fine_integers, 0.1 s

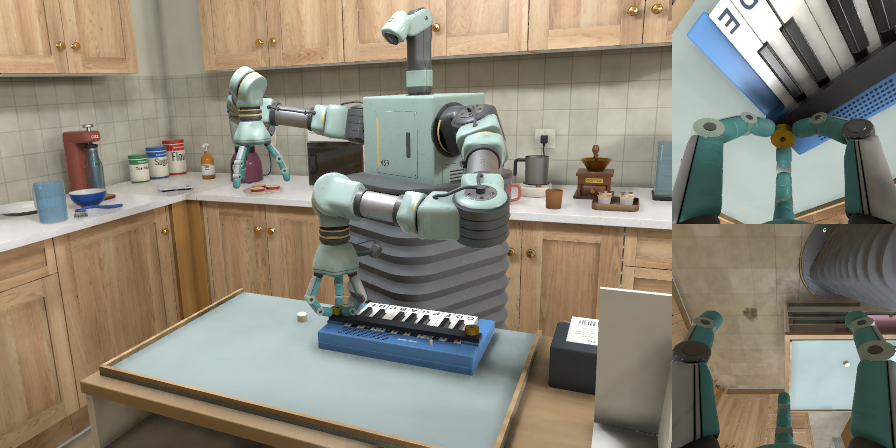R 374 -253 277, 0 0 -100, 0 100 0, 142, tips 0 -82 147, 71 41 147, -71 41 147. L 436 217 62, 0 0 -100, -38 93 0, 23, tips 0 19 132, 18 -10 133, -17 -10 132. Base. Camera 1024 1130 505, -53 -82 -23, -83 55 -4
37440,-25300,27667,-3,-31389,-37,14210,0,-8185,14667,7071,4081,14674,-7071,4080,14674,43641,21656,6222,6052,-30799,40,2336,0,1906,13183,1753,-954,13254,-1725,-1017,13244,0,0,0

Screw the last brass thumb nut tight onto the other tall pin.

37439,-25282,27675,-2,-31389,-38,14210,0,-8180,14669,7067,4079,14675,-7068,4079,14675,43691,21716,6198,201,-31446,-44,604,0,1706,13083,1253,-754,12954,-1325,-717,12944,3,-3,-1
